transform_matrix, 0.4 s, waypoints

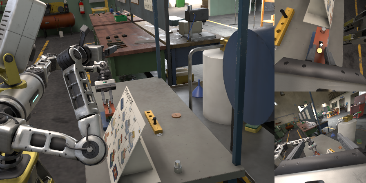R 362 86 476, 38 92 -7, 92 -38 -4, 110. L 336 422 110, 10 -67 -74, -99 -14 0, 27. Base. Camera 464 -978 703, 2 93 -37, 99 -6 -9
right matrix: 0.067 0.924 0.377 0.362 0.048 -0.380 0.924 0.086 0.997 -0.044 -0.070 0.476; gripper: 0.110
left matrix: 0.107 -0.990 0.095 0.336 -0.731 -0.143 -0.667 0.422 0.674 0.002 -0.739 0.110; gripper: 0.027
base: 0.000 0.000 0.000

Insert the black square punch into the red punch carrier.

right matrix: 0.067 0.924 0.376 0.362 0.048 -0.380 0.924 0.086 0.997 -0.044 -0.070 0.476
left matrix: 0.107 -0.990 0.096 0.375 -0.731 -0.144 -0.667 0.401 0.674 0.001 -0.739 0.139; gripper: 0.030
